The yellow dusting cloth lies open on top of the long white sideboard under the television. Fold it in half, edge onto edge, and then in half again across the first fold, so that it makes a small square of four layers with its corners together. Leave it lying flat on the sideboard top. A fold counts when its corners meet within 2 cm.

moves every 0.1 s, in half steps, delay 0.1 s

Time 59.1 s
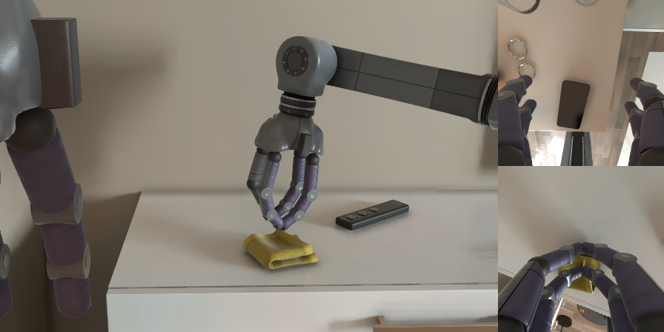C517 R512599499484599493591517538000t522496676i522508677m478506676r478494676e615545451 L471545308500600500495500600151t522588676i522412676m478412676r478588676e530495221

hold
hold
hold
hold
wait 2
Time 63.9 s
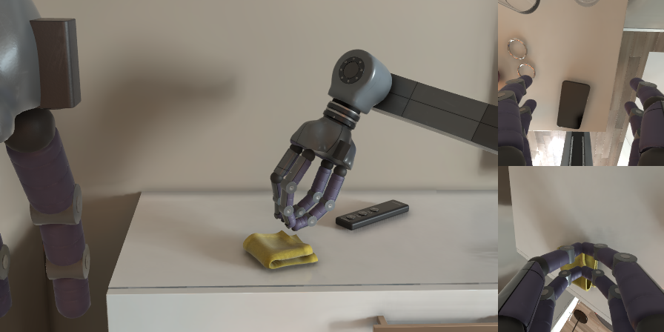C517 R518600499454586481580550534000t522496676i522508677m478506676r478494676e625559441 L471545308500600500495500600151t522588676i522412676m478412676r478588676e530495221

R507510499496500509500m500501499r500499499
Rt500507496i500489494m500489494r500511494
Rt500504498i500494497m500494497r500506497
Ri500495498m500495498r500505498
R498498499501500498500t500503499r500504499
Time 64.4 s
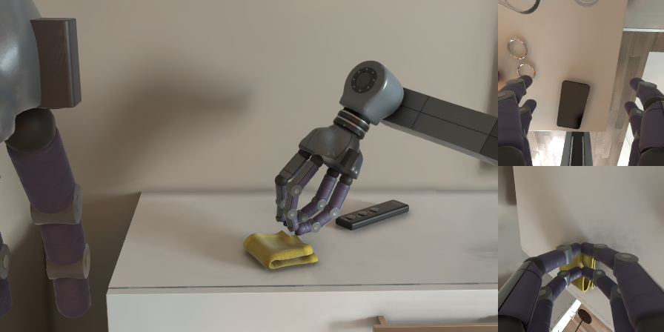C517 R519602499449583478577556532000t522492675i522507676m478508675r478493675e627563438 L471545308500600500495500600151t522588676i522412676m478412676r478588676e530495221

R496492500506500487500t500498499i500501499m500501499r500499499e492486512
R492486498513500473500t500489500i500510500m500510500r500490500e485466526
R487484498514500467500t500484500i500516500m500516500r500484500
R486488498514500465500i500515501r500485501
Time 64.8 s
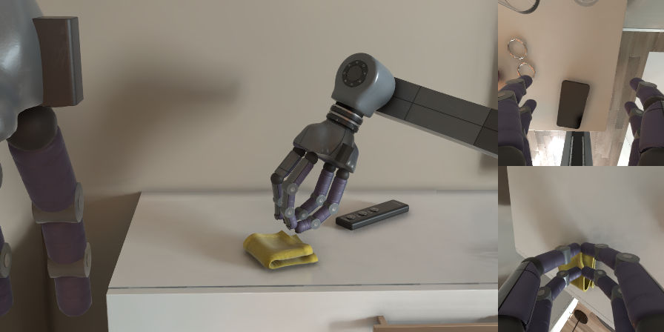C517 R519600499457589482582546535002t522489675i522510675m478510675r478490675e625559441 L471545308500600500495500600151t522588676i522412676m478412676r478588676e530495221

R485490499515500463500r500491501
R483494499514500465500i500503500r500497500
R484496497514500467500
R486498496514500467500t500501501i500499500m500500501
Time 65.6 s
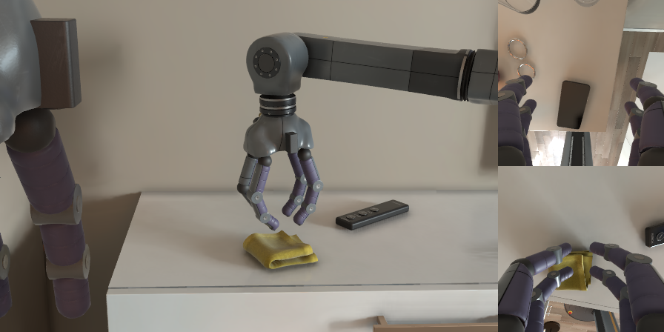C517 R514599499507600503592492539028t522477676i522523676m478524676r478477676e607533455 L471545308500600500495500600151t522588676i522412676m478412676r478588676e530495221

hold
hold
R496508500501500498500t500502500i500498500m500498500r500502500
R492514498503500495500t500504499i500494499m500495499r500505499
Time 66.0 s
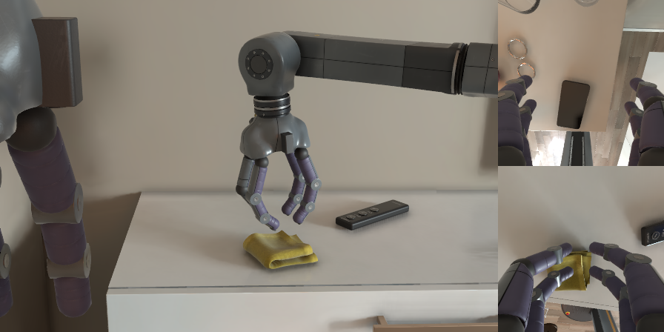C517 R514599499510599504592489539026t522477676i522523676m478523676r478477676e606532456 L471545308500600500495500600151t522588676i522412676m478412676r478588676e530495221

R494518499t500501500i500498500m500498500r500502500
R496522500
R500520500t500499500
R500512500
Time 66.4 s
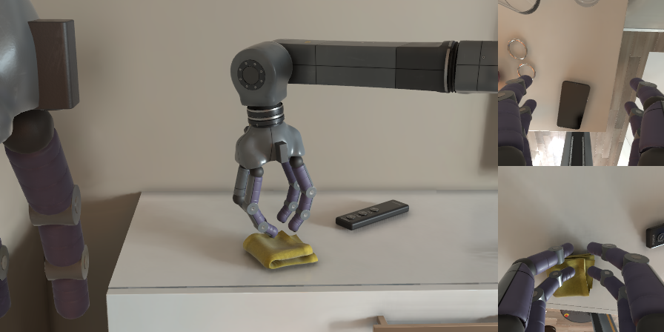C517 R513603499513599505591486538021t522480676i522520676m478520676r478480676e603530456 L470545308500600500495500600151t522588676i522412676m478412676r478588676e530495221

R500506500
R501502498
hold
hold
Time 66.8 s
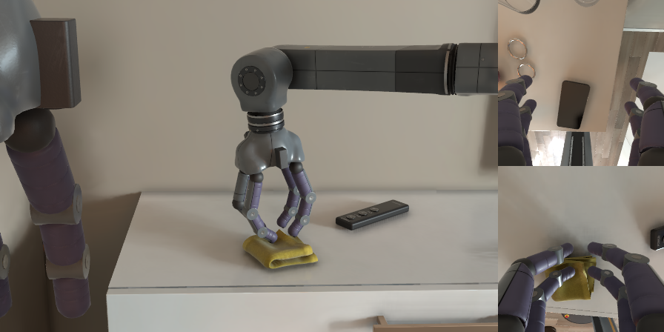C517 R513605499512599505591487538022t522479676i522520676m478520676r478480676e603530456 L471545308500600500495500600151t522588676i522412676m478412676r478588676e530495221

hold
R498500499501500498500t500504500i500495500m500496500r500503500
R495500497502500496500m500495500r500504500
R493500497503500495500t500505500i500494500r500504500
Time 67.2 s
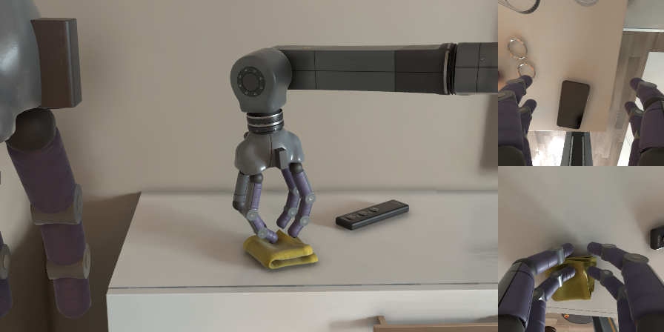C517 R512605499513599505591486538018t522481676i522518676m478519676r478481676e603529456 L471545308500600500495500600151t522588676i522412676m478412676r478588676e530495221

R493500497503500495500t500505500i500494500m500495500r500504500
R493500497503500495500t500504500i500494500m500495500r500504500
R495500497t500504500i500494499m500495500r500504500
R496500498497500505500t500504500i500494500m500495500r500504501
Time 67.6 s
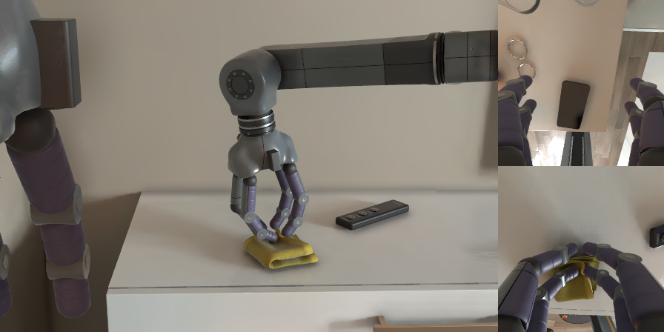C517 R511605498517598507591481538005t522487676i522511676m478513676r478486675e598524457 L471545308500600500495500600151t522588676i522412676m478412676r478588676e530495221

R498498499493500514500t500504500i500495500m500495500r500504501
R502498501493500519500t500505500i500495500m500495500r500504500
R504500502493500519500t500505500i500494500m500494500r500506500
R502500501495500511500t500506500m500493499r500507499
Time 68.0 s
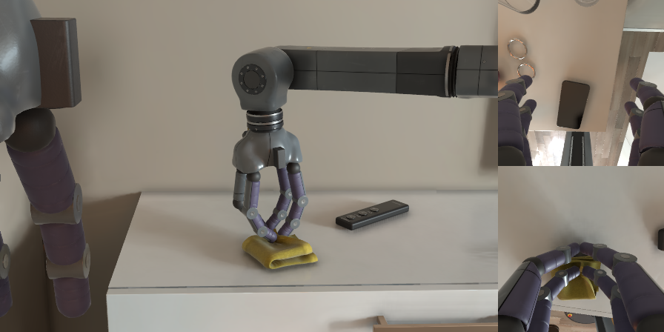C517 R511605498506600503592493539000t522491676i522507677m478510677r478488677e603531456 L471545308500600500495500600151t522588676i522412676m478412676r478588676e530495221

Rt500507500m500495499r500508499
Rt500506497i500491496m500491496r500509496
R500498500501500503500t500515493i500478489m500477490r500522490
R506490501495500515500t500524486i500465479m500463479r500535480
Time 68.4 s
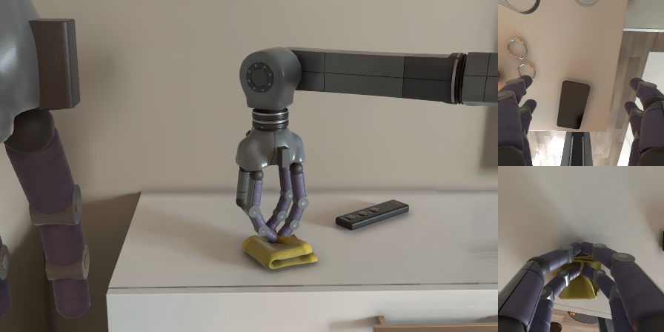C517 R510605498503600501592497539000t522492677i522507678m478510678r478490678e606534455 L470545308500600500495500600151t522588676i522412676m478412676r478588676e530495221

R514484504487500527500t500531482i500456471m500455471r500544472
R517478506485500533500t500530482i500457471r500545472
R514478504487500532500r500545471
R507486503493500519500
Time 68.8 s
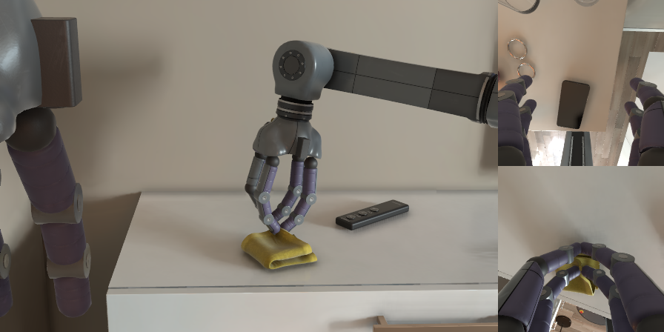C517 R512601499483598492591519538000t522494677i522506678m478509678r478489678e614543452 L471545308500600500495500600151t522588676i522412676m478412676r478588676e530495221

hold
hold
hold
hold
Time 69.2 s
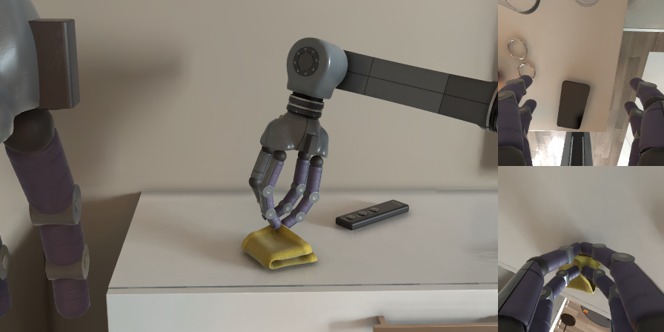C517 R512599499478597491589524538000t522494677i522506678m478508677r478489678e617547450 L470545308500600500495500600151t522588676i522412676m478412676r478588676e530495221

hold
hold
hold
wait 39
R507498499497500505500
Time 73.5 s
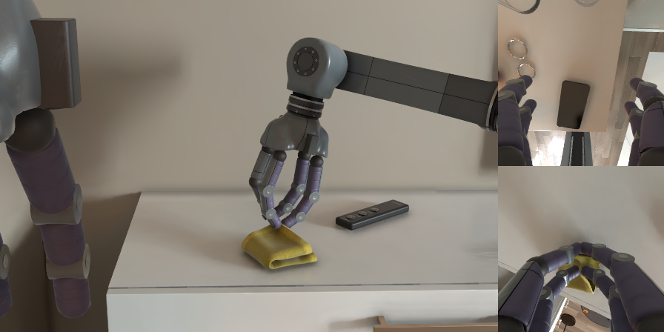C517 R513599499478597491589524538000t522494677i522506678m478508677r478489678e617547450 L471545308500600500495500600151t522588676i522412676m478412676r478588676e530495221

R513496500495500511500
R518500500493500514500
R518504500495500515500
R518512500495500515500
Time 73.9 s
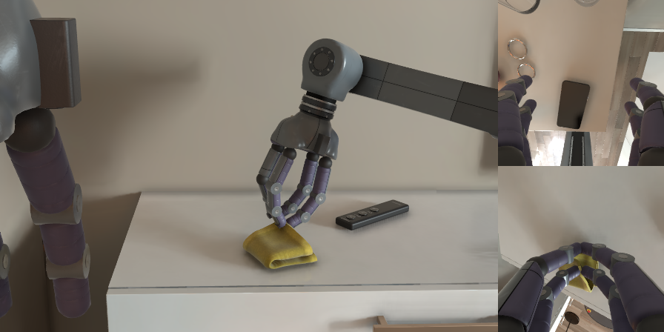C517 R515599499469594487587533537000t522494677i522506678m478508677r478489678e621550447 L471545308500600500495500600151t522588676i522412676m478412676r478588676e530495221

R513514500494500513500
R507510499
R503502499
hold
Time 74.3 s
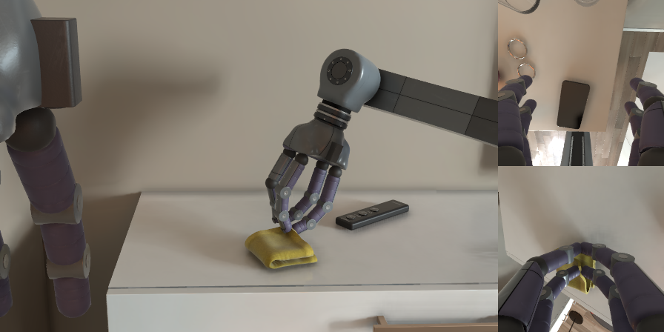C517 R517601498463591484584540536000t522494677i522506678m478508677r478489678e625555444 L471545308500600500495500600151t522588676i522412676m478412676r478588676e530495221

hold
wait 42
R502502501499500502500
R504502502t500523486i500465477m500464477r500538477
R504498502503500495500t500503495i500489491m500488491r500514490
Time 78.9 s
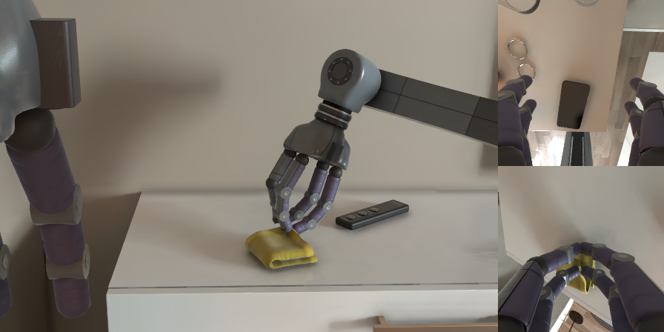C517 R518602499462591484584541535000t522494676i522506678m478508677r478489678e625555444 L471545308500600500495500600151t522588676i522412676m478412676r478588676e530495221

R500494500508500484500t500485499i500514498m500512498r500490497
R496488498510500474500t500483500i500521499m500518499r500484498
R495482497513500468500t500483501m500521501r500482500e468458529
R490482498514500467500t500491501i500511501m500512501r500489501
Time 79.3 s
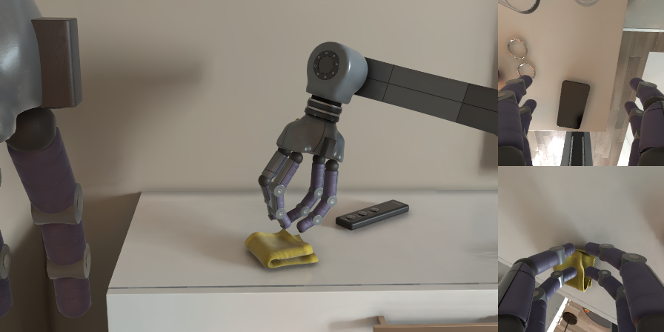C517 R518600499476596490589526537021t522479676i522520675m478520675r478479675e623551447 L471545308500600500495500600151t522588676i522412676m478412676r478588676e530495221

R486486498514500467500m500504500r500497500
R487490498513500468500m500499500r500501500
R489492499511500472500
R494496499508500484500r500501501
